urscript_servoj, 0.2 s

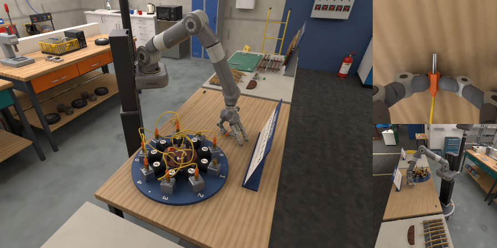R joints 44 52 6 101 -21 29 18, 485 -353 848, 2 -4 -100, 59 -81 4, 11, tips 0 -19 157, 30 107 170, 0 15 159, -30 108 170. Torso joints 867. Base. Camera 65 -1372 1644, 13 82 -56, 99 -16 0
servoj([0.7691, 0.9150, 0.1040, 1.7647, -0.3593, 0.5037, 0.3130])
rq_move(237)
set_thumb([0.000, -0.019, 0.157])
set_index([0.030, 0.107, 0.170])
set_middle([0.000, 0.015, 0.159])
set_ring([-0.030, 0.108, 0.170])
set_torso([0.867])
set_base([0.000, 0.000, 0.0000])

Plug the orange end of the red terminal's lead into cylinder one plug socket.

servoj([0.7985, 0.8557, 0.1203, 1.7735, -0.3636, 0.5738, 0.2623])
rq_move(255)
set_thumb([0.000, -0.014, 0.154])
set_index([0.030, 0.098, 0.175])
set_middle([0.000, 0.007, 0.156])
set_ring([-0.030, 0.100, 0.174])
